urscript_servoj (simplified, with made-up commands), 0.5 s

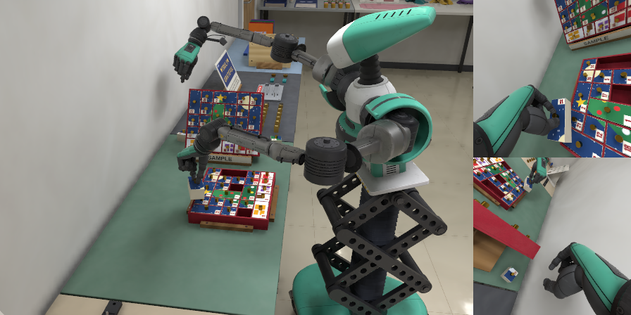R joints 123 53 -106 40 130 -79 -82, 636 -466 266, 25 -13 -96, 46 89 0, 10, tips 15 29 124, 15 64 126, 6 44 74, -9 41 66, -21 39 59. L joints 104 39 -94 86 96 -52 -12, 608 81 122, 5 5 -100, -56 83 2, 0, tips 15 -36 125, 16 -59 126, 7 -44 68, -10 -41 60, -22 -41 54. Torso joints 200. Base. Camera 600 1300 826, -8 -88 -46, -100 10 0
right: servoj([2.1532, 0.9171, -1.8508, 0.6958, 2.2699, -1.3805, -1.4241])
right: rq_move(228)
right: set_thumb([0.015, 0.029, 0.124])
right: set_index([0.015, 0.064, 0.126])
right: set_middle([0.006, 0.044, 0.074])
right: set_ring([-0.009, 0.041, 0.066])
right: set_little([-0.021, 0.039, 0.059])
left: servoj([1.8120, 0.6876, -1.6400, 1.5014, 1.6756, -0.9133, -0.2144])
left: rq_move(254)
left: set_thumb([0.015, -0.036, 0.125])
left: set_index([0.016, -0.059, 0.126])
left: set_middle([0.007, -0.044, 0.068])
left: set_ring([-0.010, -0.041, 0.060])
left: set_little([-0.022, -0.041, 0.054])
set_torso([0.200])
set_base([0.000, 0.000, 0.0000])

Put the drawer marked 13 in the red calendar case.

right: servoj([1.9878, 0.9485, -1.8458, 0.6873, 2.2891, -1.1310, -1.5333])
right: rq_move(229)
left: servoj([1.7134, 0.5331, -1.4988, 1.3698, 1.9746, -1.1577, -0.9788])
left: rq_move(255)
left: set_thumb([0.015, -0.043, 0.123])
left: set_index([0.017, -0.052, 0.124])
left: set_little([-0.021, -0.041, 0.054])
set_base([0.000, 0.000, -0.0002])
